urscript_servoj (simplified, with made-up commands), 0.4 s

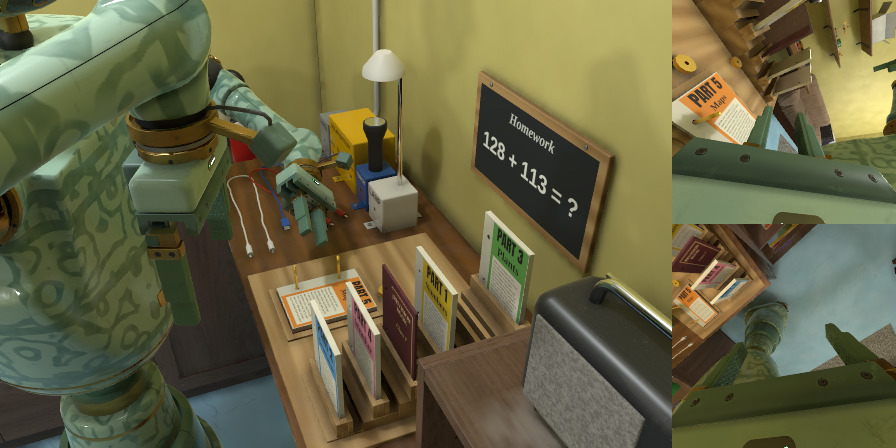R joints 145 60 -110 125 -96 119 -158, 322 -256 397, 0 0 -100, 0 -100 0, 110. L joints 11 66 -39 117 -51 39 -53, 353 158 140, 23 -94 -25, -55 -33 77, 32. Torso joints 392. Base. Camera 496 -683 738, -10 82 -56, 99 9 -5
right: servoj([2.5379, 1.0469, -1.9169, 2.1840, -1.6833, 2.0849, -2.7540])
right: rq_move(0)
left: servoj([0.1882, 1.1545, -0.6889, 2.0447, -0.8839, 0.6757, -0.9248])
left: rq_move(180)
set_torso([0.392])
set_base([0.000, 0.000, 0.0000])

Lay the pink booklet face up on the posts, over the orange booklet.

left: servoj([0.4497, 0.9731, -0.9547, 2.0596, -1.3294, 0.4058, -0.7907])
